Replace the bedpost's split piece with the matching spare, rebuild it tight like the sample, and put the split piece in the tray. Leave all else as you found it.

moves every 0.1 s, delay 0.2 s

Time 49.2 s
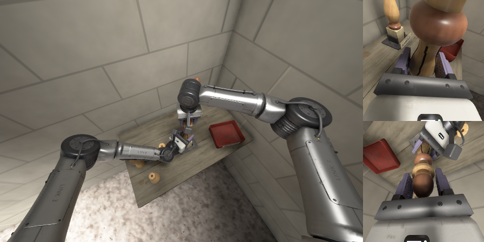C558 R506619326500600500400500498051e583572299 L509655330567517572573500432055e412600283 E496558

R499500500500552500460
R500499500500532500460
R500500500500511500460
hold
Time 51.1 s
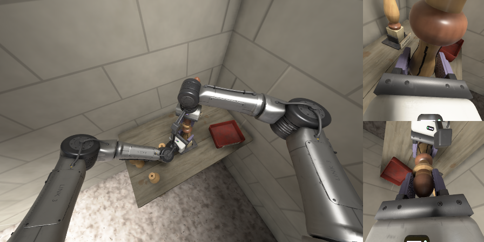C558 R506619326500600500403500525040e583573299 L509655330567517572573500432055e412600283 E496558

R499499501500443500500
R499498501500444500500
R498498501499444500500e500496500
R498498501499444500500
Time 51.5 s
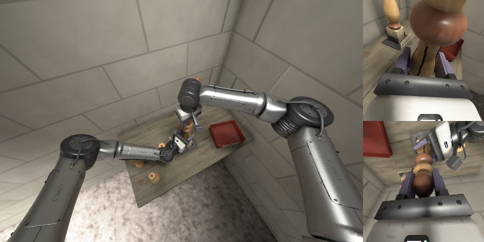C558 R506619326500600500423500436040e583572299 L509655330567517572573500432055e412600284 E496558

R498498500500444500500
R498498500499444500500
R498498500499444500500e500497500
R498498500499443500500
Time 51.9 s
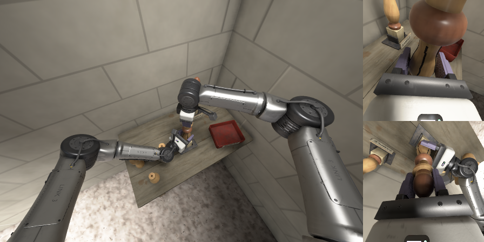C558 R506619326500600500495500400040e583571299 L509655329567517572573500432055e412600283 E496558

R498497500499443500500
R498497500499444500500e500497500
R498497500499444500500
R498497500499444500500
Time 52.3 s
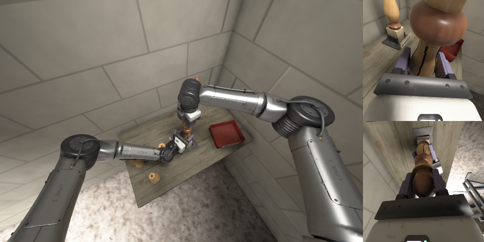C558 R506619326500600501563501422040e583571299 L509655330567517572573500432055e412600283 E496558

R499497499499444499500e497496501
R499497499499443499500
R499496499499443499500
R499496500500444499500e497496501
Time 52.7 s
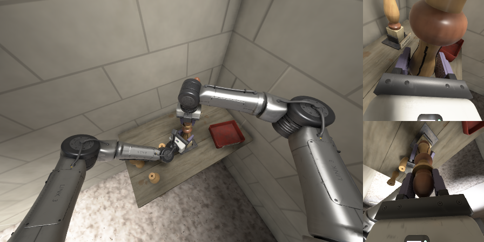C558 R506619326499600500600501505040e583571299 L509656329567517572573500432055e412600283 E496558

R499496500500444500500e498493501
R499496500500448500500
R499496500500467500500
hold
